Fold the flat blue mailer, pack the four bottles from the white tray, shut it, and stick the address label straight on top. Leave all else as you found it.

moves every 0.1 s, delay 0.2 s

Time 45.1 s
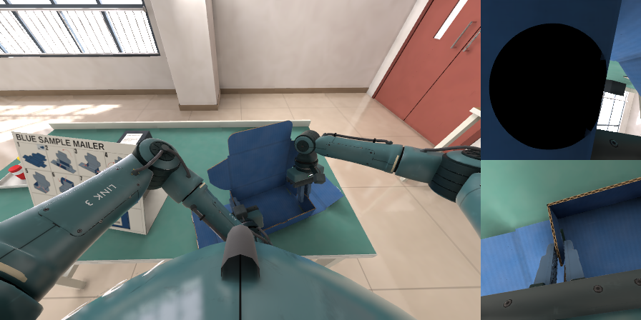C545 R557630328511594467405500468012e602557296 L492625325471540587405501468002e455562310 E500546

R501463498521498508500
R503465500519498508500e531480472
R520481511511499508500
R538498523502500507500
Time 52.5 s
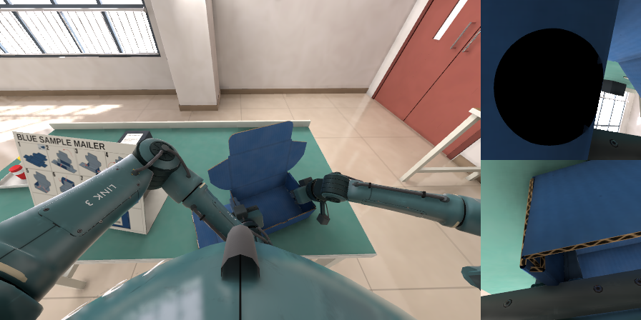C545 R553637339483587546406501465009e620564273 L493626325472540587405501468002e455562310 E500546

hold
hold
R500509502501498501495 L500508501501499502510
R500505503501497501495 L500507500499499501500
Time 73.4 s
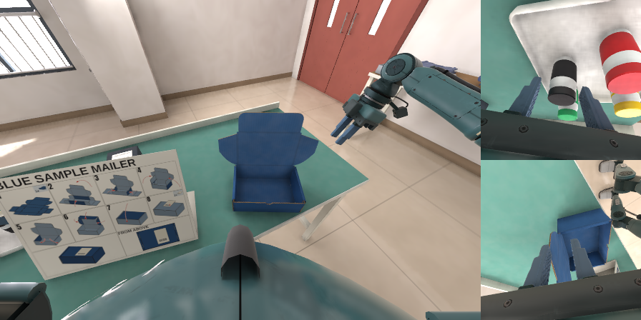C545 R579585356467594498495497400030e615545286 L314632310493588548401500487058e364541242 E500546

L501500500500501500465
hold
L500500500
hold
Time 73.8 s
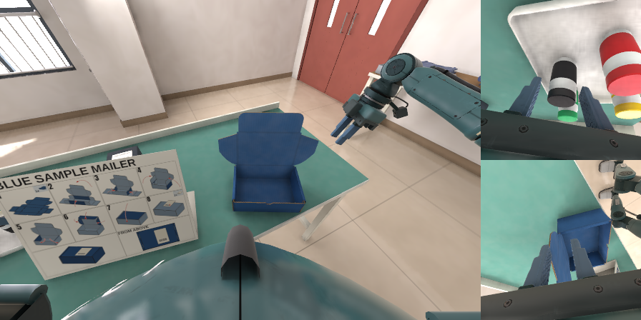C545 R579585356467594498495497400030e615545286 L314632310493588548401500487048e364541243 E500546

hold
hold
hold
L501490500500500499500
L501476500
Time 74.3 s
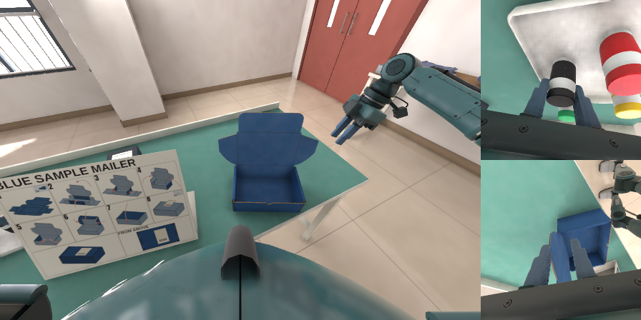C545 R579585356467594498495497400030e615545286 L314632310494588548401500487035e364541243 E500546

L500467500
L501463499
L507456495e502501469
L514448490499500500500
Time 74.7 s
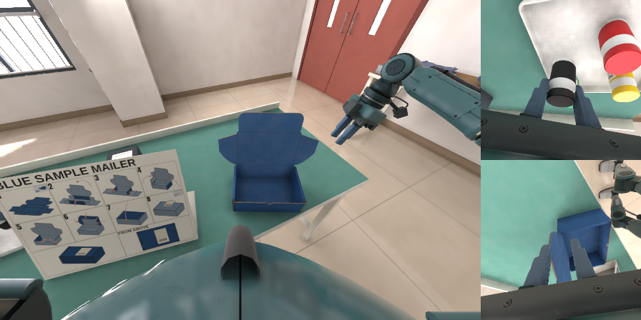C545 R579585356467594498496497400030e615545286 L314621310494588548401501487035e364543232 E500546

L524450481498501500500
L535457474497502500500
L543462472497502499500
L547464474497502499500e515501462
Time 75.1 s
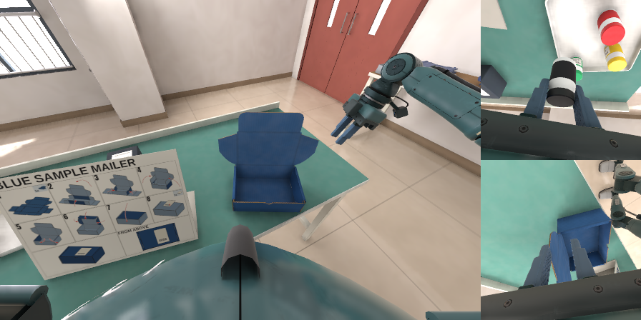C545 R579584356467594498495496400030e615545286 L322600304494588546401500488035e367543214 E500546

L550467479497502499500
L553470484497502498500
L557474492496503498500
L560478500497503498500e503498495
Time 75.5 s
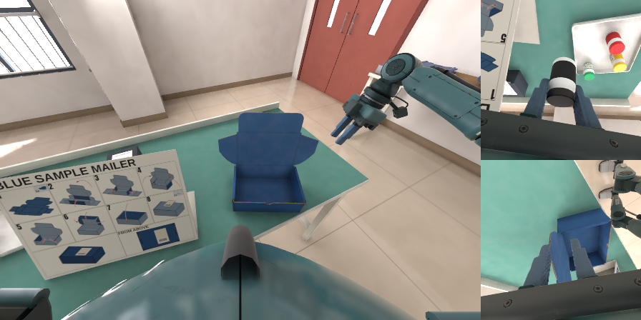C545 R579585356467594498496497400030e615545286 L342584293494590543401499489035e374542200 E500546

L562483508497503499500e497500505
L563487514497503499500
L563490519497502498500
L563491521498502498500
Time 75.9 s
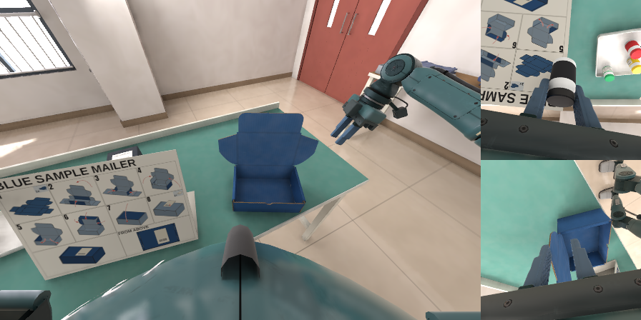C545 R579585356467594498496497400030e615545286 L367575293495592539400498492035e373541201 E500546

L563491521498503498500
L563491520498503498500
L562492520497502499500
L561492520
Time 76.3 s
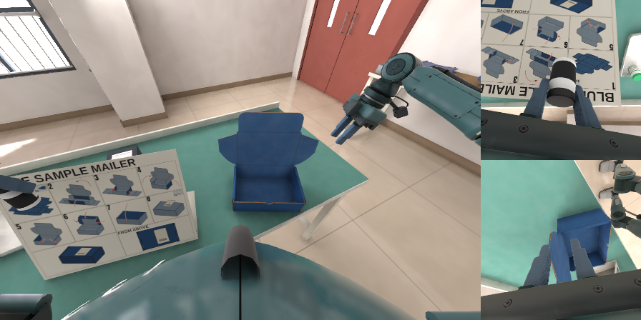C545 R579584356467594498495497400030e615545286 L390571301497593536400499494035e368538213 E500546

L561491521498501499500
L561491520498502499500e508493579
L560492520498502499500e517487578
L560493520
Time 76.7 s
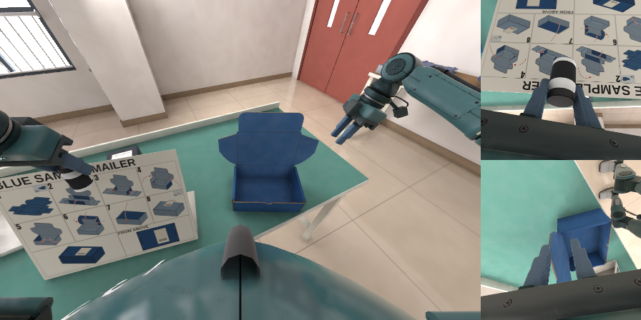C545 R579584356467594498495497400030e615545286 L417567309498594533400499496035e364536243 E500546

L561499520499501499500
L561504520500502499500
L560509520
L559514520502502499500e545497548
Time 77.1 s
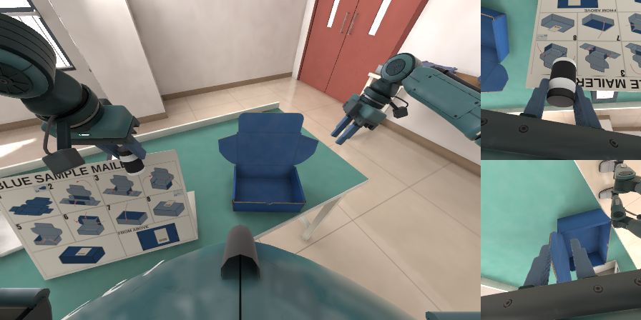C545 R579585356467595498495497400030e615545286 L446565319499595531400499498035e380530283 E500546

L557520520503502499500
L555524520504501499500
L555528519504501499500
L554530519504501500500
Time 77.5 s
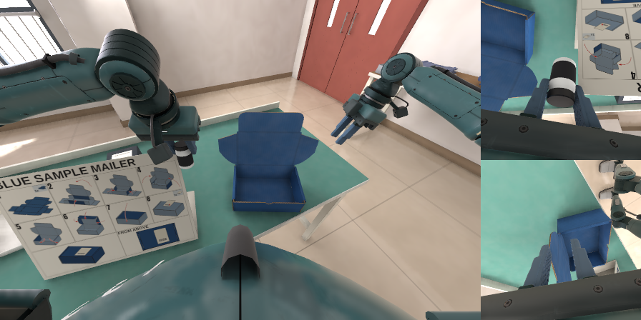C545 R579584356467594498495497400030e615545286 L468570326500595533400500500035e395530299 E500546

L553530519504501500500
L553530519505502499500e549513517
L553530519505502499500e549516512
L553530519505501499500e549521508
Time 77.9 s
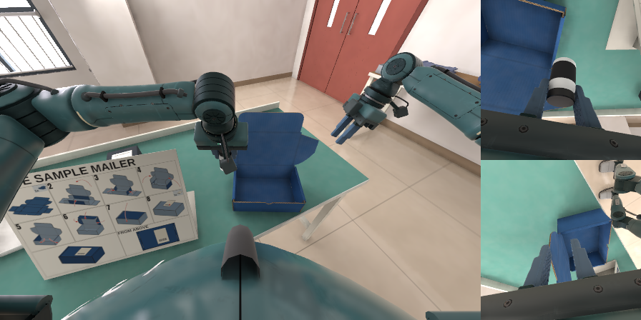C545 R579584356467594498495497400030e615545286 L495584335500592538400499501035e423537312 E500546

L553531519504501499500
L553530520504502499500
L552530520505502499500
L548528518505501500500
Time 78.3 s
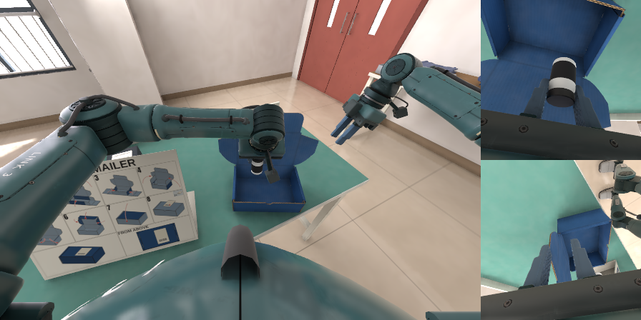C545 R579585356467594498495497400030e615545286 L518598343501590544400500503035e446545314 E500546

L530517511503501500500
L510505505
hold
L498501501
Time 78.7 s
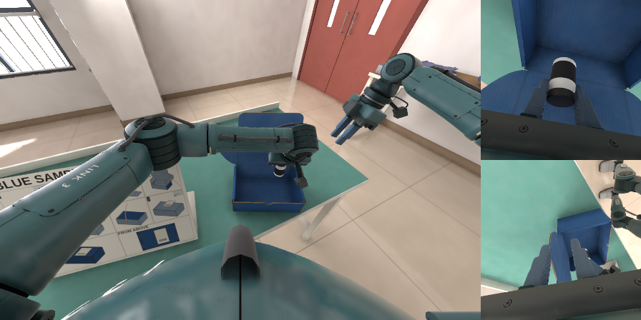C545 R579585356467594498495497400030e615545286 L534607348501588548400499504035e460550311 E500546

hold
hold
hold
L500500501
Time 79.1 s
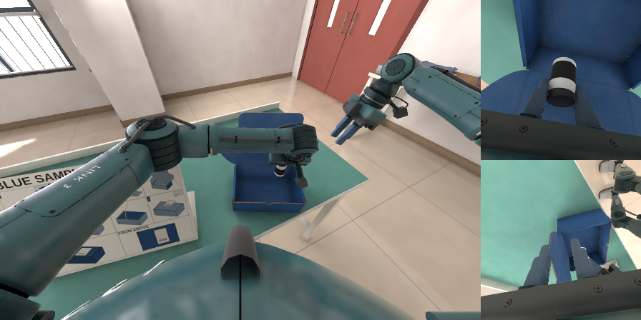C545 R579585356467594498496497400030e615545286 L535607349502588548400500504035e460550311 E500546

hold
hold
hold
L496520500500498500500e499506499
L493541501500497500500
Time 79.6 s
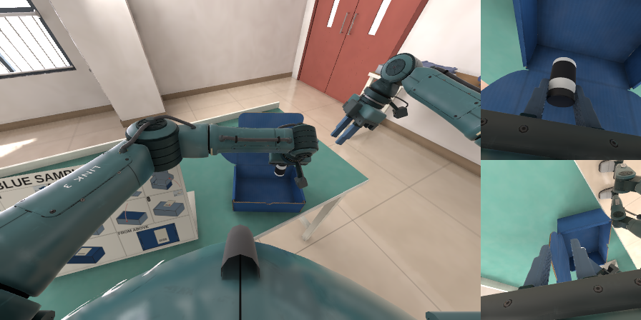C545 R579585356467594498495497400030e615545286 L535607349502588548400500504035e460550311 E500546

L494550501500498500500
L498547500
L500536500
L501522500
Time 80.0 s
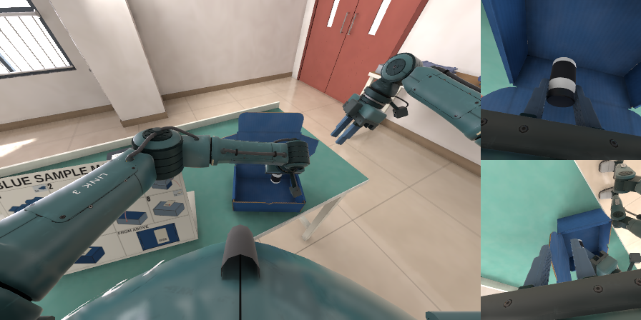C545 R579584356467594498495497400030e615545286 L533624349500588548400500501035e461560309 E500546

L500510499
L499503500
L499502500
hold
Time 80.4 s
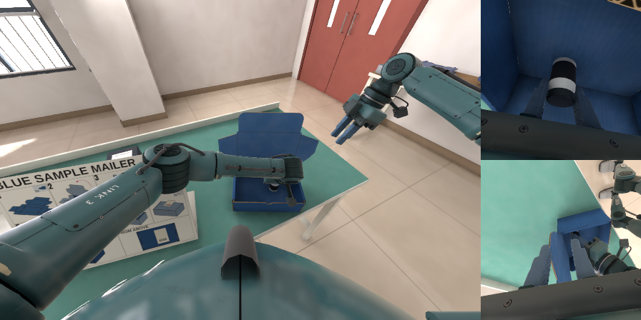C545 R579584356467594498495497400030e615545286 L533632349501587549400500502035e462563308 E500546

L499502500500499500523
hold
hold
hold
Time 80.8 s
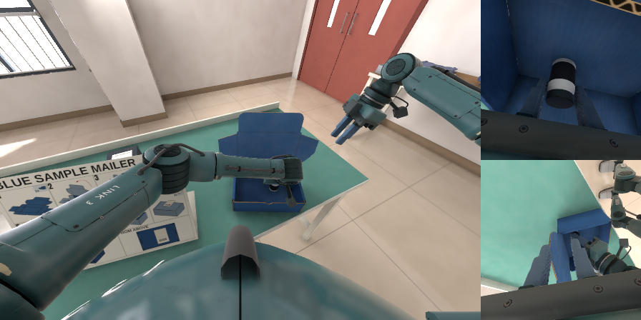C545 R579584356467594498495497400030e615545286 L533632349500587548400500501045e462563307 E500546

L500495500e500494502
L500474500e496484506
L498451500e490473510
L488442498499500500500e481468513
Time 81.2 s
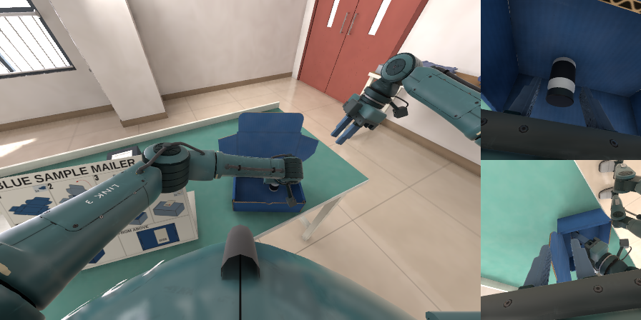C545 R579585356467594498495497400030e615545286 L533628349500587549400500501058e462560308 E500546

L477445496498499500500
L464453494497497500500
L455459492496497500500
L450462492496497500500
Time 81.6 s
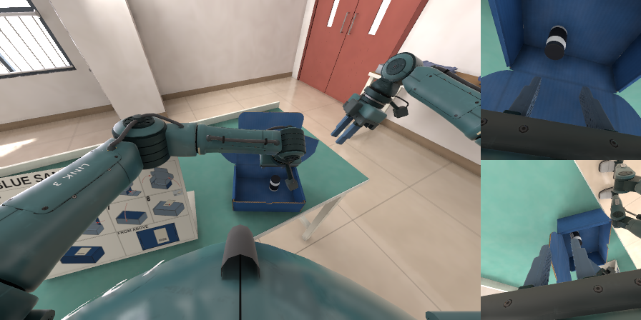C545 R579584356467594498496497400030e615545286 L523604348500588547400500499058e449548313 E500546

L450463492496496500500e453480499
Re500499500 L450464492496496500500e454478495
L450464491496497501500
L449464490495497501500
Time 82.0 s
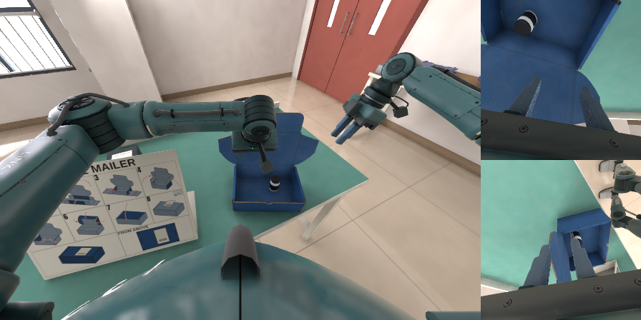C545 R579585356467594498496496400030e615545286 L502588344499591542400501494058e429540313 E500546

L448465490495496500500
L446469489496496500500
L445474486497496500500e453488476
L443480483497496501500
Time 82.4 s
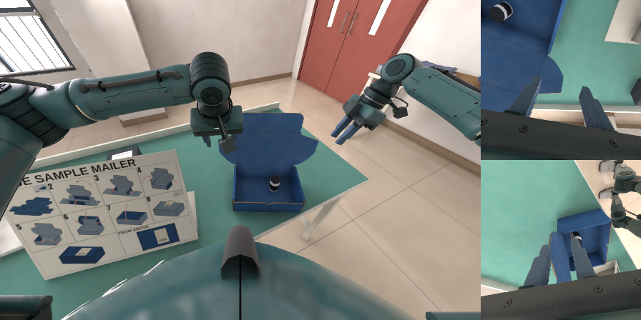C545 R579585356467594498496497400030e615545286 L480573340497593537401501489058e409534307 E500546

L442485481498496501500
L441492479499497500500
L441498477499497500500
L441503475499496501500
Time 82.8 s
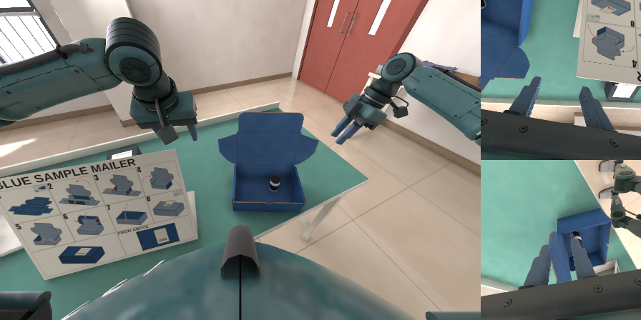C545 R579584356467594498495497400030e615545286 L458566333495594535401500485058e393531297 E500546

L442505474499496501500
L442507474499496501500
L442507474500496500500
L443508474500496500500
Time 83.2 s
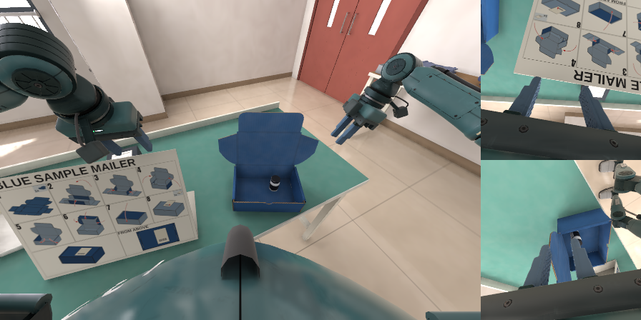C545 R579584356467594498496497400030e615545286 L430568321493594534402500479058e371535268 E500546

L443508474500496501500
L443507474500496501500
L443507474500497500500e502502429
L443507473500497500500e508505435
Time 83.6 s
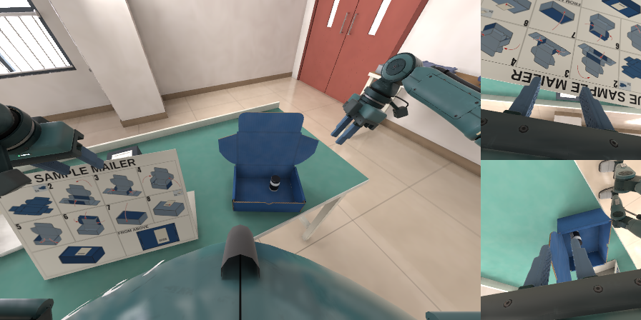C545 R579584356467594498496497400030e615545286 L408570312491594534403500474058e364536243 E500546

L444507474500496501500
L443508475500496501500
L443509475500496501500e515502458
L443510476501496501500e515504466
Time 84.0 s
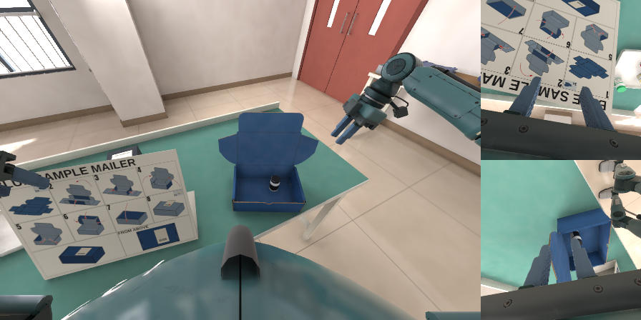C545 R579584356467594498495497400030e615545286 L381574299489594533405500469058e369538210 E500546

Re500500500 L443512479501496501500e513505475
L442517484501496501500e508504486
Re500500499 L443522489502496501500e504503493
L444527494502496502500e500503500
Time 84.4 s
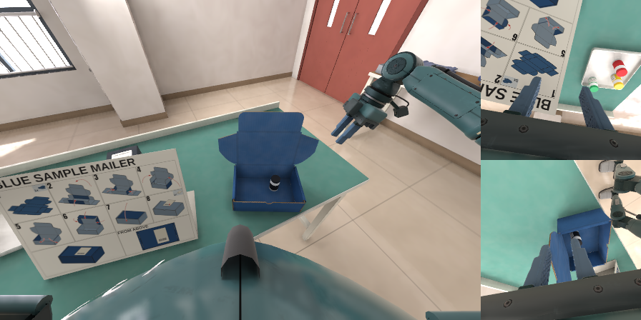C545 R579584356467594498495497400030e615545286 L359578291487593534407500464058e373539199 E500546

L446530499503496502500e496503507
Re500498500 L448534504503496502500e492507514
L449536507503496502500
L451537510504496503500
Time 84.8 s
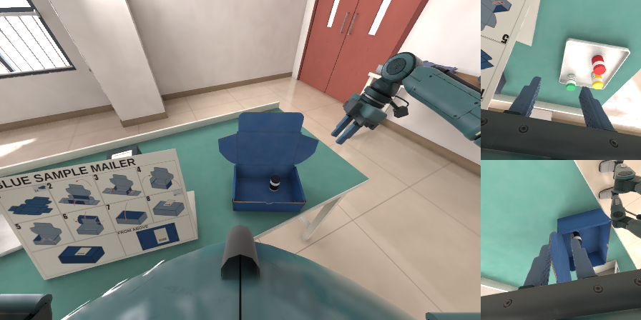C545 R579584356467594498496496400030e615545286 L332592289483591537409500458058e373541201 E500546

L452537511504496503500
L452537512504496502500
L455535511503496502500
L472521507502497502500
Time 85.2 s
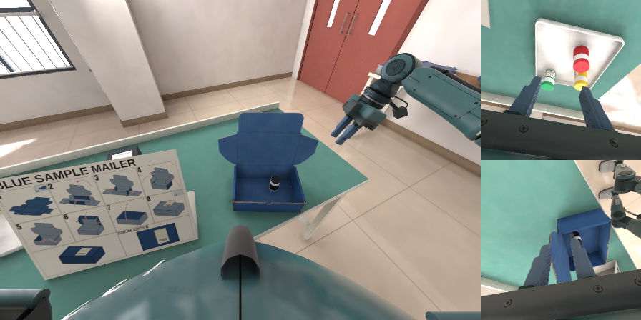C545 R579585356467594498495497400030e615545286 L310610293479589541412501453058e368544214 E500546

L490505504
hold
hold
hold
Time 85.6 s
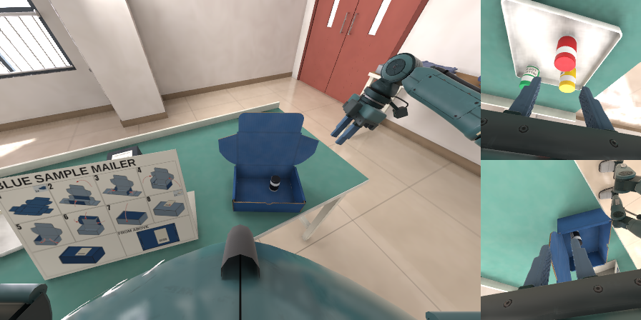C545 R579585356467594498495497400030e615545286 L303615294476588542413500451058e366544220 E500546

hold
L501500501
L501500501
hold
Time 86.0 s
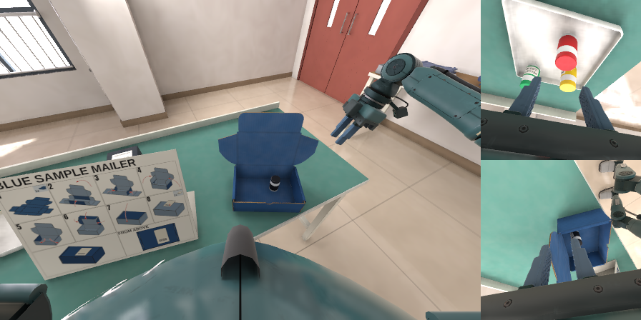C545 R579585356467594498495497400030e615545286 L303615294476588542413500451058e366544220 E500546

hold
L499520500e500504506
L498539500e497507517
L498539501e497503520
L499529500e497499519
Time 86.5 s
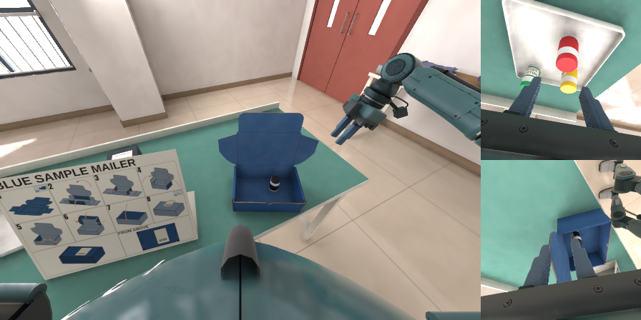C545 R579585356467594498496497400030e615545286 L303621295477588542413500451058e365546224 E500546

L500516499500500501500e498497512
hold
L500501500
hold
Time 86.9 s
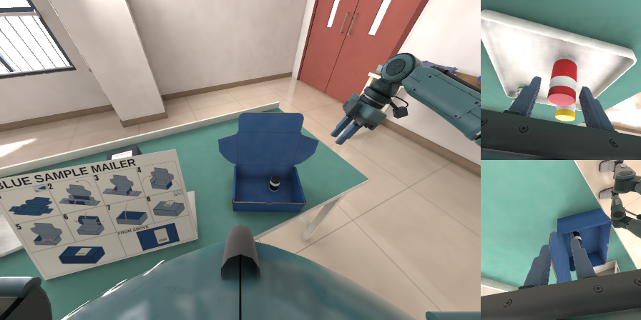C545 R579584356467594498495497400030e615545286 L303631294476588542413500451058e365545229 E500546

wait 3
L500500499
hold
L500500499
hold
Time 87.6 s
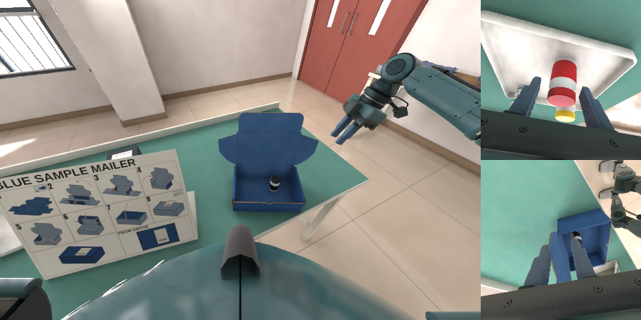C545 R579584356467594498495497400030e615545286 L303631294476588542413500451058e365545229 E500546

hold
L500500500500500500464
hold
hold
hold
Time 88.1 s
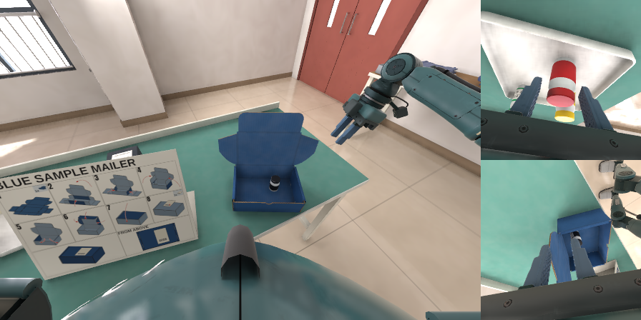C545 R579584356467594498495497400030e615545286 L303631294476588542413500451047e365545229 E500546

hold
hold
L501490500
L501471500e503504479
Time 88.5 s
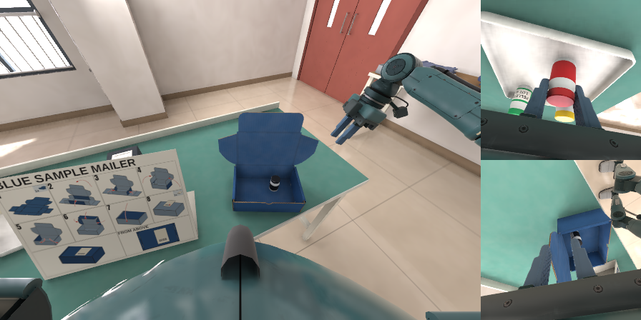C545 R579584356467594498495497400030e615545286 L303631294476588542413500451035e365545229 E500546

L500456499e504503475
L504447498500501499500e506500474
L511442496498502498500e506498476
L522443492495503497500e507495476
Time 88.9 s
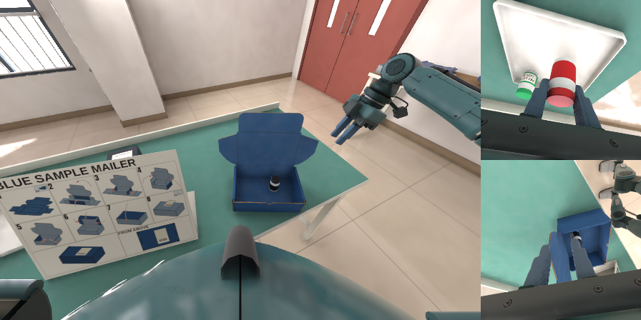C545 R579584356467594498496497400030e615545286 L304614294477588542413500451035e366545219 E500546

L534448489493504497500e507494477
L543453489492505496500e506495481
L547456491492506495500
L551461494493506496500
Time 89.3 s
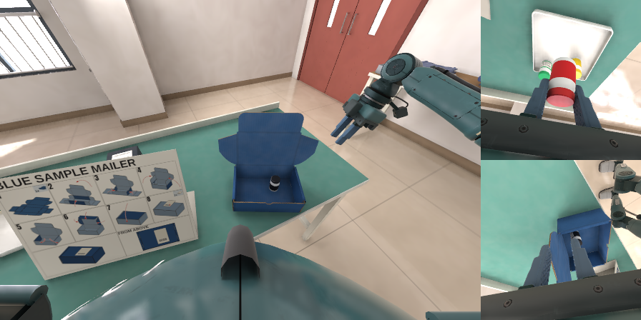C545 R579584356467594498495497400030e615545286 L314593290481591536411499455035e369544211 E500546

L555466498494506496500
L560474504495506496500
L563482509497505497500e500501501
L565488514498505498500
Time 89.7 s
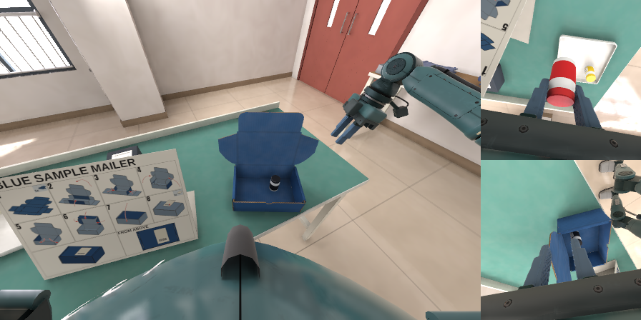C545 R579584356467594498495497400030e615545286 L336576288487595529407499462035e371541205 E500546

L565493517499505498500
L566496518499504498500
L566497518500504498500e492499521
L565498518500505499500e490500527
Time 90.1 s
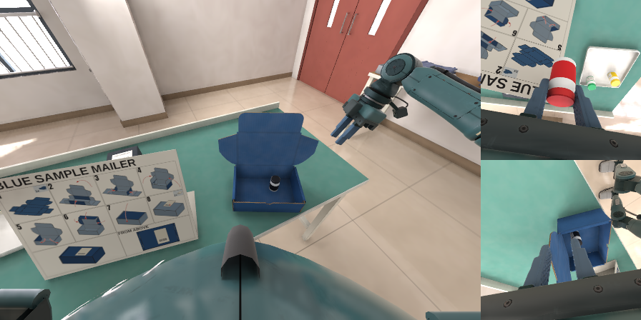C545 R579585356467594498496497400030e615545286 L366571295490596527405499468035e369540208 E500546

L565498519500505499500
L566498519500504499500
L566499518500504498500
L565498517500504498500
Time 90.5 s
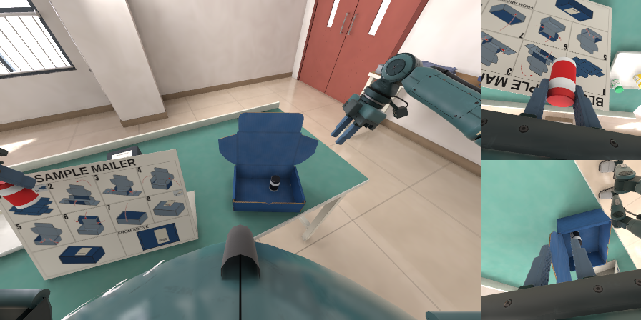C545 R579584356467594498495497400030e615545286 L394570302491596528404499473035e365538224 E500546

L564497517499504499500
L564497518499504499500
L564498518500504499500e517487574
L563498518501504500500e525487573
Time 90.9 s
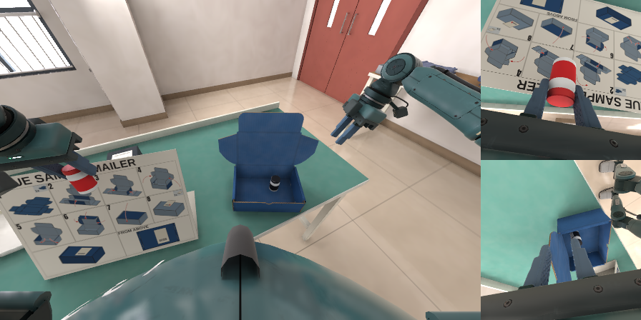C545 R579584356467595498495497400030e615545286 L418569309493596528402499478035e364536244 E500546

L563499517501504500500e533488570
L564502517500504499500
L563504517501503499500
L562509517502503500500
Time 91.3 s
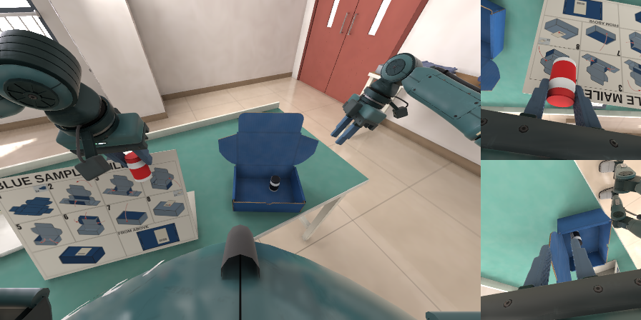C545 R579584356467595498495497400030e615545286 L449568317495596529401499484035e380530284 E500546

L561515516503504500500
L559520516504504500500
L558524516504504499500e551506530
L556528515504504499500e551507524
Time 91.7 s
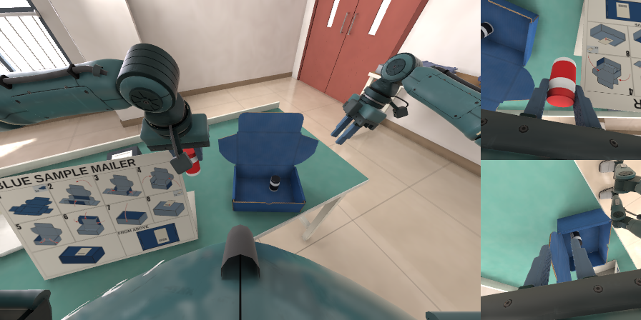C545 R579584356467594498495497400030e615545286 L475574324496594533401499489035e403530304 E500546

L555531515505503500500
L554532515505503500500
L554533515505504500500
L554533515506504500500
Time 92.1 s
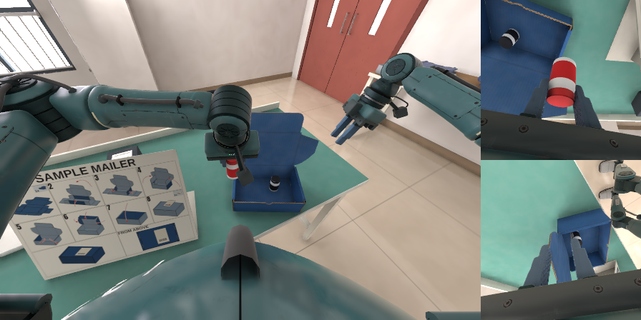C545 R579584356467594498495497400030e615545286 L497585329497593538400500493035e421533311 E500546

L553532515506504500500
L553532515505504500500
L552532515505504500500
L535522510
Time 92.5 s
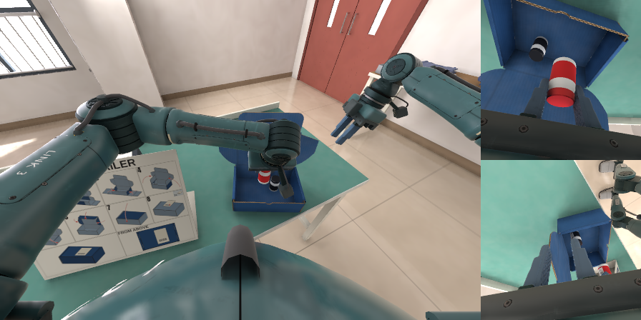C545 R579584356467594498495497400030e615545286 L523601336499589545400500499035e450544314 E500546

L513509505
hold
L498500502501500500500
hold
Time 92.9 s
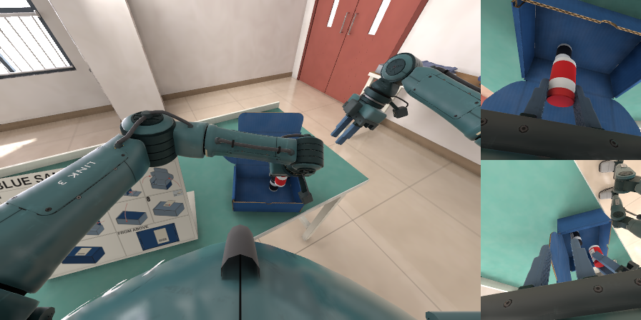C545 R579584356467594498496497400030e615545286 L533607338500588548400500501035e459547312 E500546

L500501500
L499517500
L499537501
L500548501
